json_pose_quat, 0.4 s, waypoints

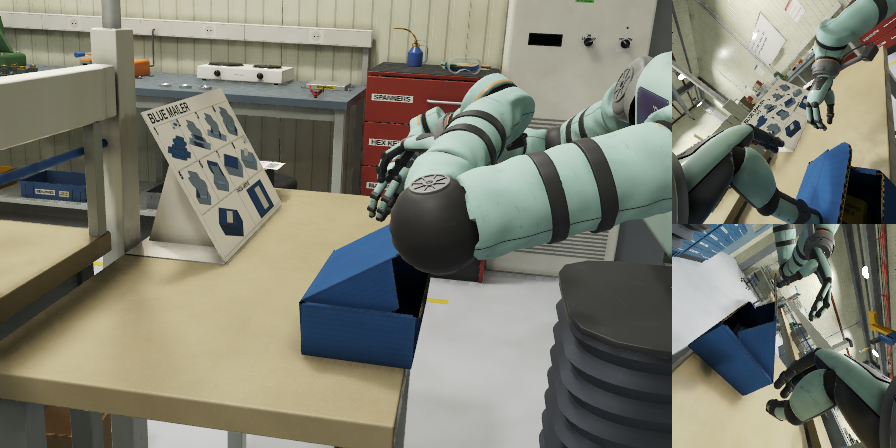R 476 -194 919, 34 29 -89, 20 91 37, 13, tips 13 26 104, 18 53 105, 3 51 105. L 415 -44 1000, 25 -17 -95, -78 55 -30, 81, tips 15 10 102, 18 -88 105, 3 -89 105. Base. Camera 317 976 1255, 19 -94 -29, -98 -21 4
{"right": {"position": [0.476, -0.194, 0.919], "rotation": [0.152, 0.130, 0.965, 0.172], "gripper": 0.013, "thumb": [0.013, 0.026, 0.104], "index": [0.018, 0.053, 0.105], "middle": [0.003, 0.051, 0.105]}, "left": {"position": [0.415, -0.044, 1.000], "rotation": [0.071, -0.453, 0.878, -0.135], "gripper": 0.081, "thumb": [0.015, 0.010, 0.102], "index": [0.018, -0.088, 0.105], "middle": [0.003, -0.089, 0.105]}, "base": [0.000, 0.000, 0.000]}

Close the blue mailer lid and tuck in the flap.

{"right": {"position": [0.564, -0.152, 0.889], "rotation": [0.085, 0.148, 0.971, 0.169], "gripper": 0.000, "thumb": [0.013, 0.033, 0.102], "index": [0.017, 0.047, 0.104], "middle": [0.003, 0.047, 0.104]}, "left": {"position": [0.400, -0.041, 0.982], "rotation": [0.101, -0.448, 0.867, -0.192], "thumb": [0.014, 0.010, 0.102], "index": [0.018, -0.090, 0.105], "middle": [0.004, -0.090, 0.105]}}
